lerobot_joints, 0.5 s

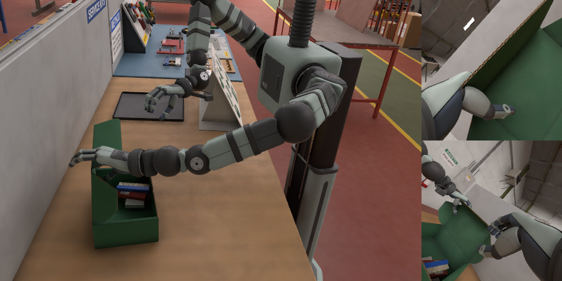R joints 131 9 35 125 -10 62 -32, 519 43 255, 56 42 -71, 68 25 69, 35, tips 13 16 105, 17 63 105, 3 63 105, -10 63 102. L joints 103 48 48 76 -17 1 -71, 714 259 214, 60 -29 -75, -70 27 -66, 73, tips 25 -4 104, 18 -89 104, 3 -89 105, -11 -90 102. Torso joints 785. Base. Camera 697 1050 747, -29 -82 -49, -95 30 7
{"right_j1.pos": 131.4, "right_j2.pos": 9.1, "right_j3.pos": 34.6, "right_j4.pos": 124.5, "right_j5.pos": -9.7, "right_j6.pos": 61.7, "right_j7.pos": -32.1, "right_grip.pos": 43, "right_thumb_x.pos": 12.9, "right_thumb_y.pos": 15.8, "right_thumb_z.pos": 104.7, "right_index_x.pos": 17.3, "right_index_y.pos": 63.3, "right_index_z.pos": 105.3, "right_middle_x.pos": 3.3, "right_middle_y.pos": 63.0, "right_middle_z.pos": 105.2, "right_ring_x.pos": -10.3, "right_ring_y.pos": 63.5, "right_ring_z.pos": 102.5, "left_j1.pos": 102.8, "left_j2.pos": 48.4, "left_j3.pos": 48.4, "left_j4.pos": 75.8, "left_j5.pos": -17.3, "left_j6.pos": 1.1, "left_j7.pos": -71.4, "left_grip.pos": 90, "left_thumb_x.pos": 25.1, "left_thumb_y.pos": -3.9, "left_thumb_z.pos": 104.4, "left_index_x.pos": 17.9, "left_index_y.pos": -88.8, "left_index_z.pos": 104.3, "left_middle_x.pos": 3.3, "left_middle_y.pos": -89.4, "left_middle_z.pos": 105.1, "left_ring_x.pos": -10.5, "left_ring_y.pos": -90.4, "left_ring_z.pos": 102.0, "t1.pos": 784.8, "forward.pos": 0.0, "left.pos": 0.0, "turn_left.pos": 0.0}

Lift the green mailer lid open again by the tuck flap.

{"right_j1.pos": 127.6, "right_j2.pos": -15.4, "right_j3.pos": 12.7, "right_j4.pos": 108.6, "right_j5.pos": -49.1, "right_j6.pos": 81.3, "right_j7.pos": -35.0, "right_grip.pos": 21, "right_thumb_x.pos": 13.4, "right_thumb_y.pos": 24.5, "right_thumb_z.pos": 102.5, "right_index_x.pos": 17.3, "right_index_y.pos": 56.8, "right_index_z.pos": 104.5, "right_middle_x.pos": 3.3, "right_middle_y.pos": 59.1, "right_middle_z.pos": 104.4, "right_ring_x.pos": -10.3, "right_ring_y.pos": 61.8, "right_ring_z.pos": 102.5, "left_j1.pos": 102.6, "left_j2.pos": 48.4, "left_j3.pos": 48.6, "left_j4.pos": 75.7, "left_j5.pos": -17.4, "left_j6.pos": 1.1, "left_j7.pos": -71.0, "left_grip.pos": 88, "left_thumb_x.pos": 28.5, "left_thumb_y.pos": -6.0, "left_thumb_z.pos": 104.4, "left_index_x.pos": 17.7, "left_index_y.pos": -89.0, "left_index_z.pos": 104.5, "left_middle_x.pos": 3.4, "left_middle_y.pos": -89.3, "left_middle_z.pos": 105.0, "left_ring_x.pos": -10.4, "left_ring_y.pos": -90.0, "left_ring_z.pos": 102.0, "t1.pos": 784.9, "forward.pos": -0.1, "left.pos": 0.1, "turn_left.pos": 0.0}
